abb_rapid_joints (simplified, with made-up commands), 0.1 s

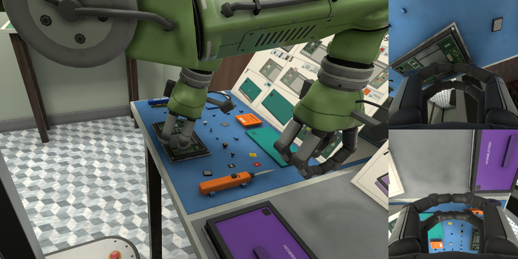R joints 10 -23 65 58 136 125 -54, 454 -265 86, -1 0 -100, -100 0 1, 0, tips 18 -9 127, 18 4 126, -18 6 127, -18 -6 127. L joints -45 -15 50 58 134 133 -124, 305 -44 25, -20 12 -97, -50 -87 -1, 1, tips 18 8 131, 18 -9 131, -18 -6 129, -18 6 130. Torso joints 811. Base. Camera 147 -485 350, 36 77 -53, 92 -38 6
T_ROB_R: MoveAbsJ [10.2,-22.8,65.0,57.7,136.3,124.8,-54.1], v10, fine, tool0;
T_ROB_R: g_MoveTo 0.0;
T_ROB_R: Set_thumb [18.4,-8.5,127.0];
T_ROB_R: Set_index [18.4,3.9,126.3];
T_ROB_R: Set_middle [-18.4,5.7,126.5];
T_ROB_R: Set_ring [-18.4,-6.2,127.0];
T_ROB_L: MoveAbsJ [-44.7,-15.3,49.6,57.8,134.0,133.4,-124.1], v10, fine, tool0;
T_ROB_L: g_MoveTo 1.0;
T_ROB_L: Set_thumb [18.2,8.1,130.9];
T_ROB_L: Set_index [18.4,-8.9,131.0];
T_ROB_L: Set_middle [-18.4,-6.2,129.4];
T_ROB_L: Set_ring [-18.4,5.9,129.7];
Set_torso [811.3];
Set_base [0.0,0.0,0.0];

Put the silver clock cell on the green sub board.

T_ROB_R: MoveAbsJ [10.2,-22.6,64.9,57.6,136.3,124.7,-54.0], v10, fine, tool0;
T_ROB_R: g_MoveTo 6.3;
T_ROB_R: Set_thumb [18.4,-12.5,129.5];
T_ROB_R: Set_index [18.4,8.8,128.9];
T_ROB_R: Set_middle [-18.4,9.9,128.9];
T_ROB_R: Set_ring [-18.4,-10.3,129.3];
T_ROB_L: MoveAbsJ [-46.2,-16.3,48.9,59.0,135.1,132.9,-122.1], v150, fine, tool0;
T_ROB_L: g_MoveTo 0.0;
T_ROB_L: Set_thumb [18.2,3.9,128.1];
T_ROB_L: Set_index [18.4,-2.8,127.1];
T_ROB_L: Set_middle [-18.4,-2.7,127.2];
T_ROB_L: Set_ring [-18.4,1.6,127.6];
Set_base [0.1,0.0,0.0];
